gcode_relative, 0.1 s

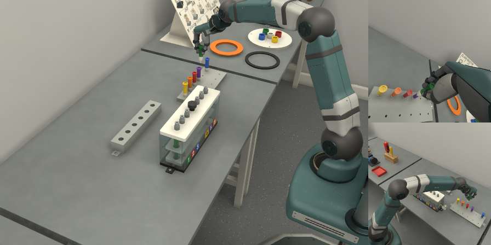R 655 -255 187, 5 -3 -100, 91 -41 6, 5, tips 15 36 124, 24 53 125, 6 59 125. Base. Camera 24 1015 938, 38 -69 -62, -87 -49 2

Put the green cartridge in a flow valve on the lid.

G91 G1 X-6.7 Y21.5 Z3.5 A0.0 B-0.2 C1.3 S0.0
